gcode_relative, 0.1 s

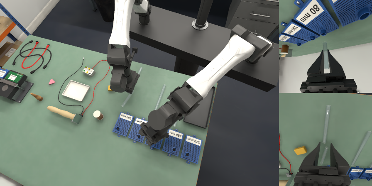R 431 -150 49, 0 0 -100, -15 99 0, 33. L 645 67 82, 69 -28 -67, 37 93 -1, 13. Camera 711 137 731, -31 -30 -90, -51 85 -10

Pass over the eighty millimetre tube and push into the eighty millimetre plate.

T2 G91 G1 X-1.2 Y0.0 Z-4.0 A0.2 B0.4 C-0.4 S8.2
